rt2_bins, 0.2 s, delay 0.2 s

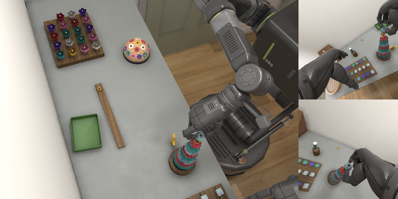R 573 62 262, 8 19 -98, 93 -37 1, 14, tips 18 26 106, 17 67 108, 7 44 67, -10 41 59, -22 40 53. L 534 277 293, -2 -8 -100, -98 20 0, 96, tips 15 12 123, 21 -106 124, 4 -106 125, -13 -107 122, -28 -104 102. Camera 901 168 978, -34 -34 -88, -82 56 9

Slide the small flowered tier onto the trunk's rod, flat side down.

0 128 128 122 128 128 128 228 128 128 128 128 128 128 128 128 128 128 128 128 128 128 128 128 128 128 128 128 128 0 128 128 128 128 128 128 128 128 128 128 128 128 128 128 128
